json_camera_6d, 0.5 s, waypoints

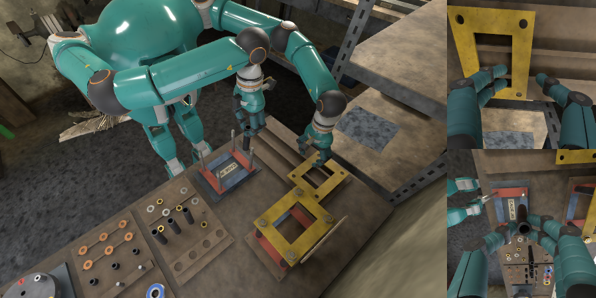R 66 -61 615, 4 60 80, 61 62 -49, 10, tips 0 -13 145, 12 16 146, -12 13 146. L 303 27 757, 7 63 78, -62 -59 53, 42, tips 0 30 146, 12 -29 147, -12 -29 146. Base. Camera 705, -5 -60 -80
{"right": {"position": [0.066, -0.061, 0.615], "rotation": [0.789, -0.512, 0.339, 0.612, 0.617, -0.494], "gripper": 0.010, "thumb": [0.000, -0.013, 0.145], "index": [0.012, 0.016, 0.146], "middle": [-0.012, 0.013, 0.146]}, "left": {"position": [0.303, 0.027, 0.757], "rotation": [-0.784, 0.514, -0.348, -0.617, -0.586, 0.525], "gripper": 0.042, "thumb": [0.000, 0.030, 0.146], "index": [0.012, -0.029, 0.147], "middle": [-0.012, -0.029, 0.146]}, "base": [0.000, 0.000, 0.000]}

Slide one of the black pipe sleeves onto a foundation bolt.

{"right": {"position": [0.066, -0.061, 0.614], "rotation": [0.788, -0.521, 0.327, 0.613, 0.613, -0.498], "gripper": 0.000, "thumb": [0.000, 0.001, 0.138], "index": [0.012, 0.002, 0.141], "middle": [-0.012, 0.005, 0.143]}, "left": {"position": [0.303, 0.033, 0.765], "rotation": [-0.784, 0.515, -0.348, -0.617, -0.583, 0.528], "gripper": 0.042, "thumb": [0.000, 0.030, 0.146], "index": [0.012, -0.029, 0.147], "middle": [-0.012, -0.029, 0.146]}, "base": [0.000, 0.000, 0.000]}
